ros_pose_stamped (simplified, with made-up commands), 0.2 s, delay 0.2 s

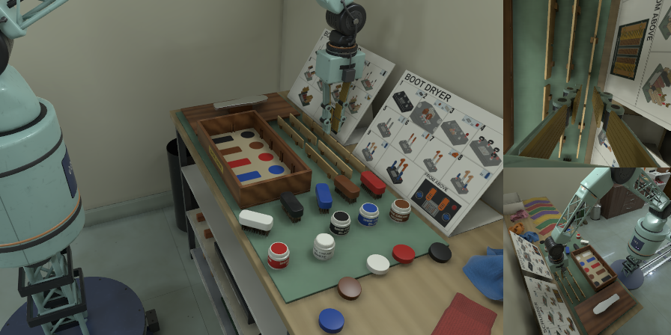R 930 -34 885, 0 0 -100, 100 0 0, 24. Base. Camera 229 -1028 1525, 32 76 -56, 92 -39 0
pose: {position: {x: 0.9298, y: -0.0336, z: 0.8847}, orientation: {x: -0.707, y: -0.707, z: 0.000, w: 0.000}}
gripper: {position: 0.0241}
base: {forward: 0.0000, left: 0.0000, turn_left: 0.000}

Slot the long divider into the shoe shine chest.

pose: {position: {x: 0.9302, y: -0.0340, z: 0.8463}, orientation: {x: -0.707, y: -0.707, z: -0.001, w: -0.001}}
